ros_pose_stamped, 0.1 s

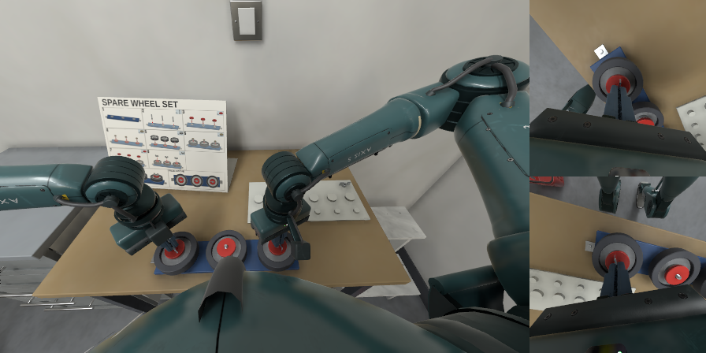R 292 -77 84, 0 1 -100, -33 95 1, 3. L 325 171 84, 0 0 -100, 61 -80 0, 3. Base. Head -10 45. Camera 110 -14 483, 70 -12 -70, -17 -99 0
right_pose: {position: {x: 0.2921, y: -0.0768, z: 0.0842}, orientation: {x: 0.165, y: -0.986, z: -0.003, w: 0.001}}
right_gripper: {position: 0.0025}
left_pose: {position: {x: 0.3252, y: 0.1706, z: 0.0840}, orientation: {x: -0.948, y: -0.319, z: -0.001, w: 0.001}}
left_gripper: {position: 0.0025}
base: {forward: 0.0000, left: 0.0000, turn_left: 0.000}
head: {pan: -0.172, tilt: 0.781}

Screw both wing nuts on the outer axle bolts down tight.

right_pose: {position: {x: 0.2923, y: -0.0758, z: 0.0842}, orientation: {x: 0.009, y: -1.000, z: -0.003, w: 0.000}}
right_gripper: {position: 0.0000}
left_pose: {position: {x: 0.3255, y: 0.1708, z: 0.0833}, orientation: {x: -0.997, y: -0.072, z: -0.001, w: 0.000}}
left_gripper: {position: 0.0000}
base: {forward: -0.0002, left: 0.0000, turn_left: 0.000}
